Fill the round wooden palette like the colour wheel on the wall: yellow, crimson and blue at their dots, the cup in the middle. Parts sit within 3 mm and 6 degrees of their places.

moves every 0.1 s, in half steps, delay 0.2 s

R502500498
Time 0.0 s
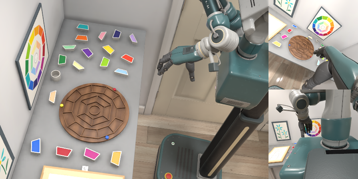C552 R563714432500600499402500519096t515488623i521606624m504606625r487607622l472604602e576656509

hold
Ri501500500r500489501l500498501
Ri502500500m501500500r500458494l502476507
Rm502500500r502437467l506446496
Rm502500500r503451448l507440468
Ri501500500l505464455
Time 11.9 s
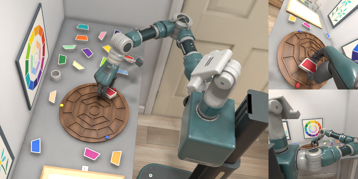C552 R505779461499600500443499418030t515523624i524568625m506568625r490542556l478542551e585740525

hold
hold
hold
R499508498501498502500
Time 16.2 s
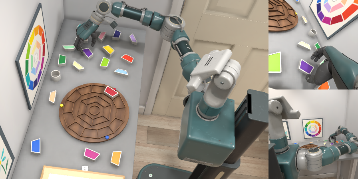C552 R476784523500600500420500440046t515516624i524577625m506577625r490540566l479539560e573742523

R502526499t500504500i500495500m500495500
R502522496t500504500i500495500m500495500
R502514496t500504500i500495500m500495500
R502508496t500505500i500495500m500495500
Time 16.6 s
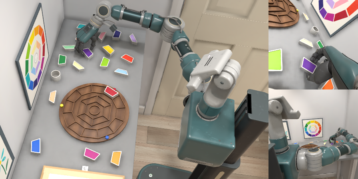C552 R477790524500600500420500440035t515520625i524571625m506571625r490540566l479539560e574744523

Rt500500499i500495500m500498500
Rt501506499i500498499m500498499l500500499
R502500499t501513498i499496499m500495498r500500497l500500497
Rt502519496i499493498m500493497
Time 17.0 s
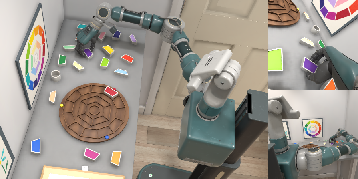C552 R476791523499600500420500440032t515521624i524568626m506568626r490540566l479539560e574745523

Rr500500497l501500497
Rt501518496i499491498m500491497r500500497l501501498
Rl501501498
R502490496r500500497l500500498
R505480492500496500500
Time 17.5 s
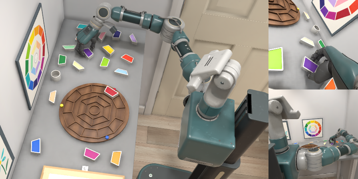C552 R477791524500600500420500440030t515523624i524568625m506568625r491540562l479540556e574745523

R513460475500482500500r499500497l500500498
R523446452500464500500e497484499
R541442416501438502500e493484500
R555452390502416499500r500501499l500501499e488492496
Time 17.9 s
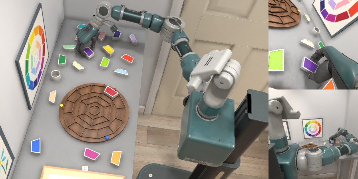C552 R478786521500600500426500433030t515523624i524568625m507568625r490540558l479540553e574743523

R563470373500402500500e480498494
R565486368500396500500e470502491
R567496364499396498500t502518496r500501499l500501499e461504487
R567498364499396498500e450508482
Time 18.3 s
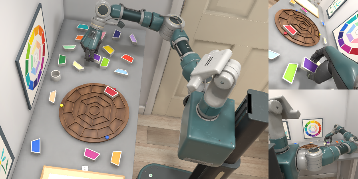C552 R487778502499600501467500406030t515523624i524568625m507568625r490541557l478541552e572741523

R567500364499396498500e443508478
R565502365499394498500r500502499e430510469
R565500365501394497500e419508459
R566500367502396499500e410500449
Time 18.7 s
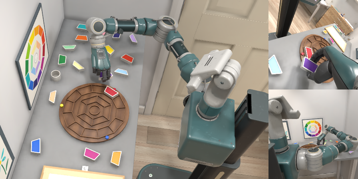C552 R502777471499600500547501412030t515523624i524568625m507568625r490542556l478542551e559743518

R562506372500402500500e411476443
R557510385499412498500
R543510412499434498500
R530512443499458498500
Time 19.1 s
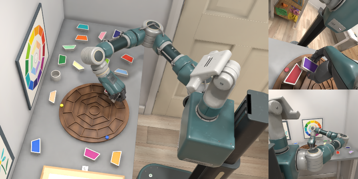C552 R514778445499600500593501464030t515523624i524568625m507568625r490543556l478542551e541740506

R514508474499480498500
hold
hold
hold
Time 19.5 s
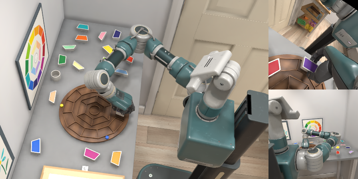C552 R520780435500600500600500491030t515523624i524568625m507568625r490543556l478542551e535741501

R502508496500500500500
R502518496500498500500e500494500
R503524498e502490503
R502524499e505494504
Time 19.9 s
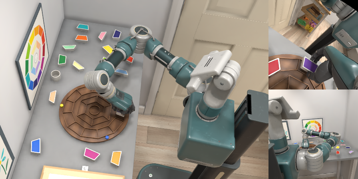C552 R520781435500600499600500491030t515523624i524568625m507568625r490543556l478542551e535742501

R502520499e502494503
R501512497e501490502
R501506497
hold
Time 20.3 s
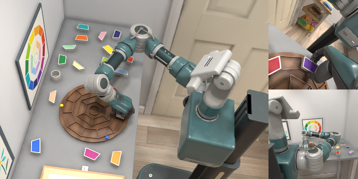C552 R520786435500600499600500492030t515523624i524568625m507568625r490543556l478542551e536740501

hold
hold
R502500496t501513497i499493498m499493498
Rt500505499i500498499m500498499
R502502499t500499500i500501500m500501500
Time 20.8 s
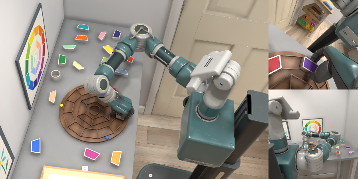C552 R520786435500600499600500492030t515523624i524568625m507568625r490543556l478542551e536739501

R502500499t500499500i500501500m500501500
R502490499t500498500i500502500m500502500
R501478497t500498500i500502500m500502500
R502466496t500495500i500506500m500506500r500499501l500499501
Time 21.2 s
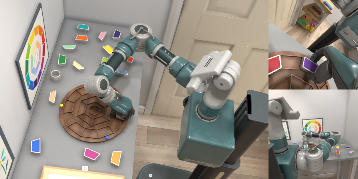C552 R520787435500600499600500492033t515521625i524569625m507569625r490543556l478542551e536740501

R502458492t500491500i500511500m500511500r500499502l500500503
R500464474r500498506l500499504
R498474449500502500500r500499504l501497504e471480466
R495488411500504500500r500499507l501498504
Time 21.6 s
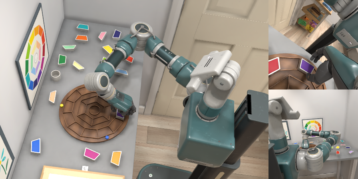C552 R520779434500600499600500492049t515514625i524579625m507579625r490542558l478541553e534736500

R492494381500506500500l501499504
R492500362500506500500r500499503e433500403
R493504360500506500500r500500501e439494394
R493512364500506500500l500500501e447498389
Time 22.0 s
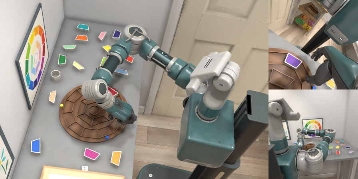C552 R518777418500600499599500489055t515511625i524582625m507582625r490541565l479539558e526734489

R495520377e459508396
R495520408498504501500
R498518442
R500510474
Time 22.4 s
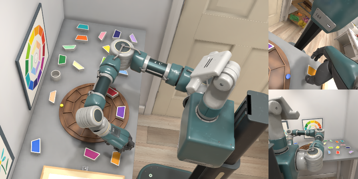C552 R517779391501600500599499486055t515511625i524582625m507582625r490540566l479539560e515734467

hold
R501500497
hold
R502502499t500503500i500497500m500497500
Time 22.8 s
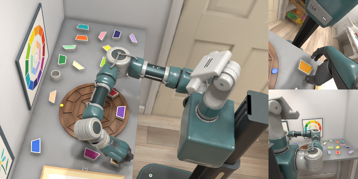C552 R516782383500600500599500484055t515511625i524582625m507582625r490540566l479539560e513736460

R502508499t500505500i500495500m500495500
R500518500t500505500i500495500m500495500
R500526500t500504500i500495500m500495500
R500528500t500504500i500495500m500495500
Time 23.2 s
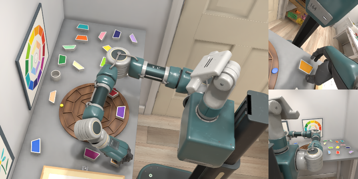C552 R516783383500600500599500484048t515515625i524578625m507578625r490540566l479539560e513736460

R502526499t500504500i500495500m500495500
R503524498t500504500i500495500m500495500
R502516499t500505500i500495500m500495500e500506500
R502510499t500505500i500495500m500495500e500500500
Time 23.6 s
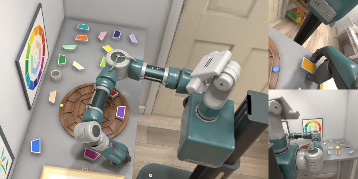C552 R516789383500600500599500484036t515520625i524571625m507571625r490540566l479539560e513740461

Rt500500499i500498500m500495500
Rt500506499i499498499m500497499l500500499
Rt501514497i499495499m499496498r500500497l500500498
Rt501520496i499493498m499494497l501500497
